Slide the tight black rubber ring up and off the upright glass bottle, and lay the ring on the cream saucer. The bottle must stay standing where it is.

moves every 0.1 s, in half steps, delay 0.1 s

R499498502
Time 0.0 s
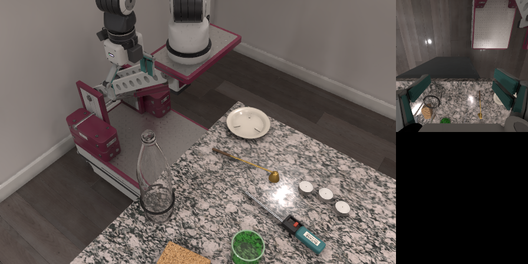C547 R452659436499600500561500579120e486562510

R500500500498504499500
R501502496495512497500
R502506490491526491500
R504514483489542485500
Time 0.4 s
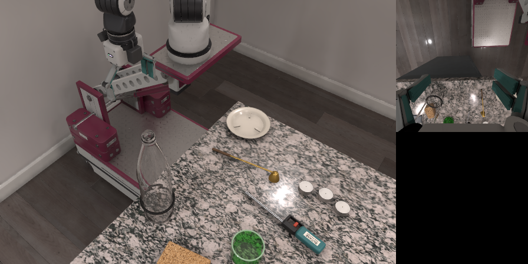C547 R453660435501600498566501575120e485562510

R504520476485552480500
R504520473484558477500
R505520472485562472500
R505522472487562469500
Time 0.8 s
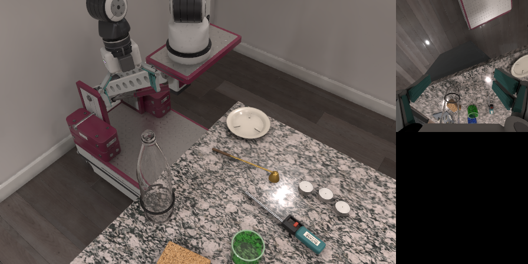C547 R454664430513598484590495542120e484563507

R505522472489562468500
R505522472490560466500
R506520470492558463500
R505522472494556459500
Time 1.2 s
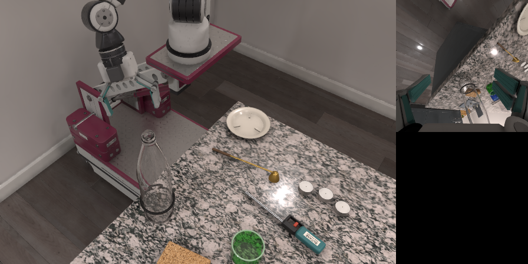C547 R455670423526591468596472499120e481564504

R505522472494554459500
R505522472497554456500
R505520472499554453500
R505520472500552451500
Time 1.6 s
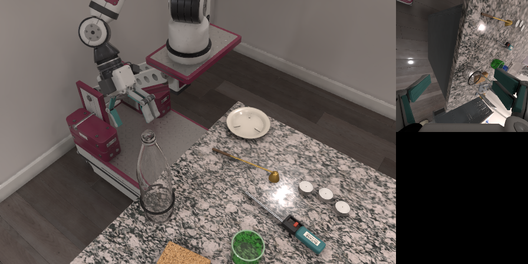C547 R456676416537580453574444463120e476568497

R505522472501548450500
R505522472502546448500
R505520472502544445500
R505520472502542445500
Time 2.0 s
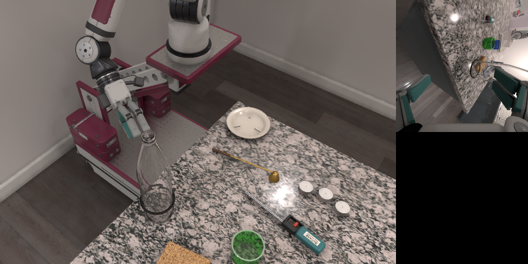C547 R457681410545565439530425442120e470573490

R504520473505538445500
R504520473507536441500
R504520473506534439500
R504520473506530439500
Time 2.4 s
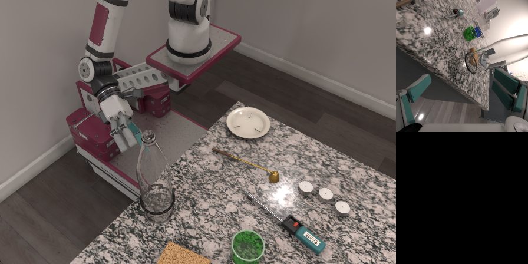C547 R458686403550547427478426436120e463581481

R504520473506528439500
R504522473508526437500
R504520473507522434500
R504520473507518434500
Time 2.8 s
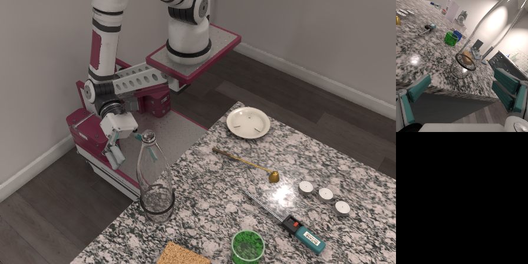C547 R459692397552527419435452442120e453593474

R504520476508514437500
R503518478507512441500
R501512484503510453500
R501506491502506470500
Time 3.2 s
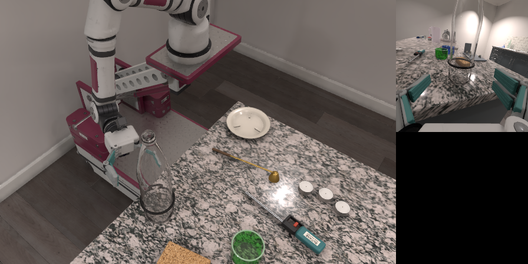C547 R460697391551508414415491448120e444606468

R502502497501502484500
hold
hold
hold
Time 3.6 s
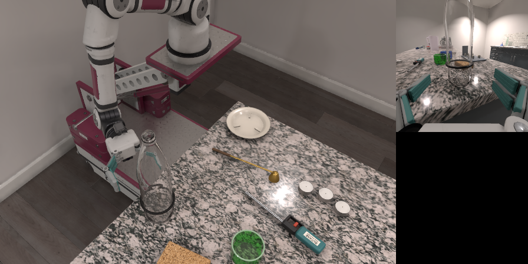C547 R460697390550503413413500450120e440611467

hold
hold
R500494503
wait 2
R502496501
R509496494499500502500
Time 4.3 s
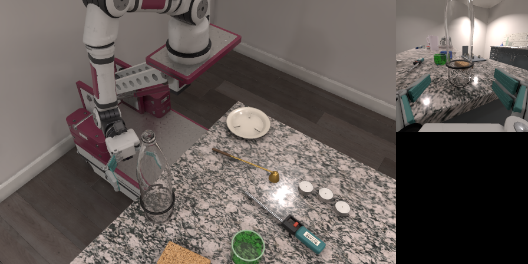C547 R460697390550504413413500450120e441611467

R516496484498500503497
R529496469497500505500
R538496456495500507494
R541496453495500507500
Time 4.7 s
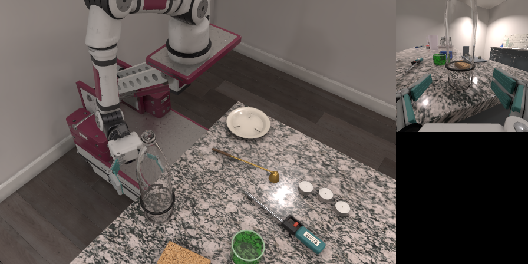C547 R464697386550503414414497450117e443611465

R537494455497500505495
R529496459
R524496466500500500497
R518496474
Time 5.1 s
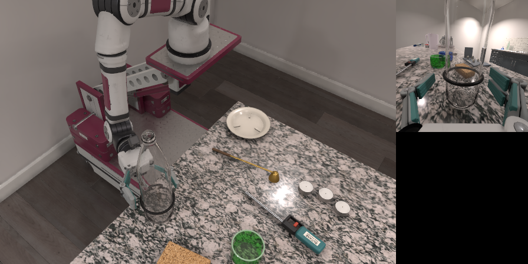C547 R471697376550503414414493450107e448613461

R514494480
R508496489
hold
hold
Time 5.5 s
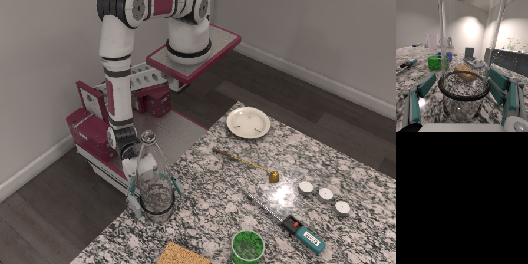C547 R475697371550503414414493449104e450614459

hold
R499498502499500504500
R497500500497500508500
R497500500
hold
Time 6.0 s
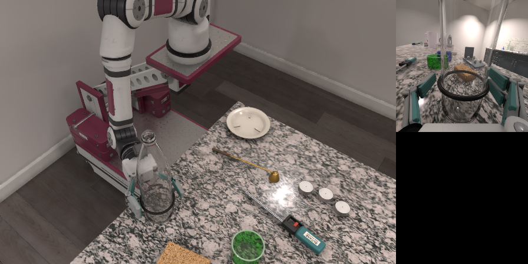C547 R474697371550504414414491450104e451614459

hold
R500496503500500500466
hold
hold
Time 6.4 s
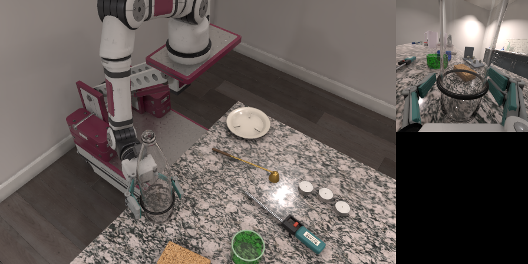C547 R474698370550504414414490450104e451615459

hold
hold
R497500500499502502500
hold
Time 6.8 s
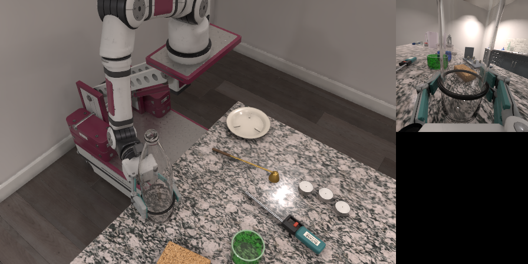C547 R474697371550504414414491449080e451615459

R499498502501500498500
R499496502505500493500
R502494501505500489500
R503492502504500491500
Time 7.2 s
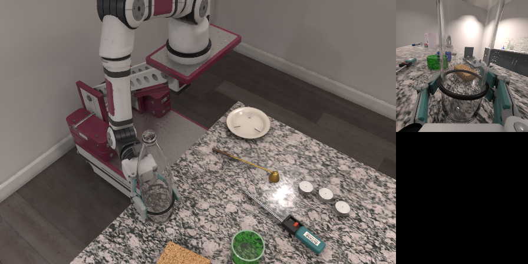C547 R474697371550504414414494450080e450615459

R502494501503500495500
R502496501502500497510
R500496503501500498506
R500496503
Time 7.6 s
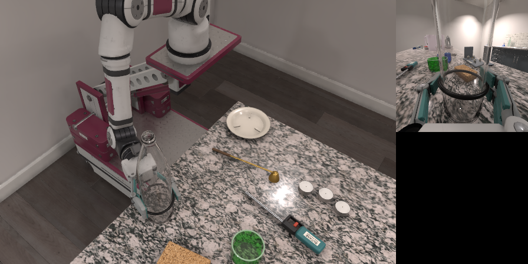C547 R474697371550504414414500450081e450614460

hold
hold
hold
R499496502492500511500
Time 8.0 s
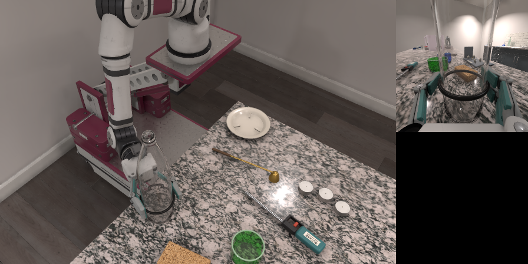C547 R474697371550504414414500450086e450614460

R499496502487500522500
R499494502489500519500
R499494502494500508500
R500496503498500503500
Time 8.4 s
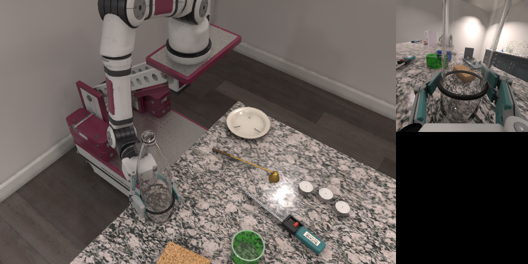C547 R474696371550504413414486450085e451614459

hold
hold
R500496503500500500484
hold
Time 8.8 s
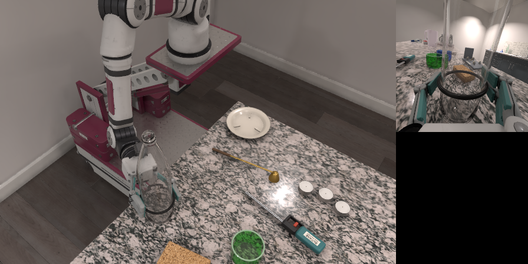C547 R474697371550504413415485450086e451614459

hold
hold
R502498501500500500500
R502496501502500494500
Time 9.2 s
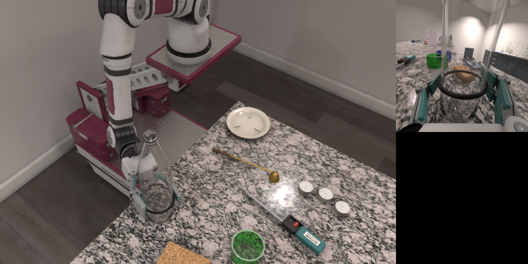C547 R474696371550504413415486450082e451614459

R502492501506500487500
R502492501509500484500
R503492502508500486500
R500494503504500491500
